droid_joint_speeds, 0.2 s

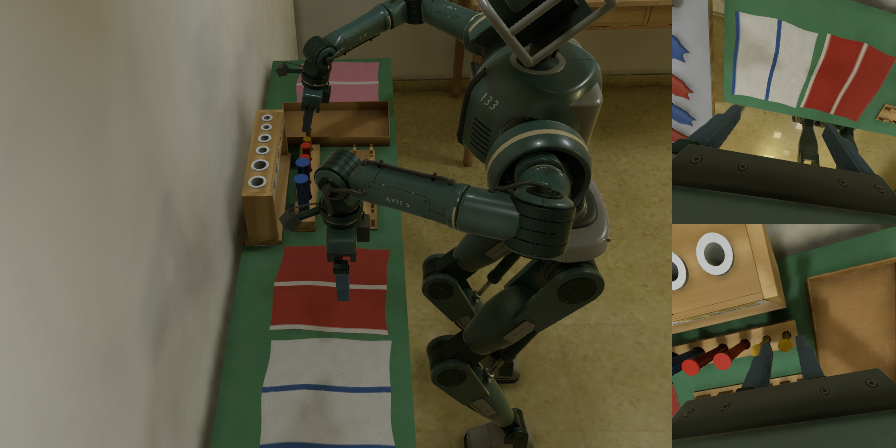R joints 81 59 -88 99 -103 75 -139, 512 -304 124, 21 1 -98, 1 -100 -1, 32. L joints -20 120 26 108 117 -85 28, 394 367 301, 0 0 -100, 0 -100 0, 110. Torso joints 346. Base. Camera 346 1184 1195, 5 -72 -69, -100 -3 -4

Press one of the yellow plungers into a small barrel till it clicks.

[-0.10, 0.00, -0.03, -0.01, -0.07, -0.11, 0.02, 0.71, 0.00, 0.00, 0.00, 0.00, 0.00, 0.00, 0.00, 0.00, 0.000, 0.000, 0.000, 0.00]
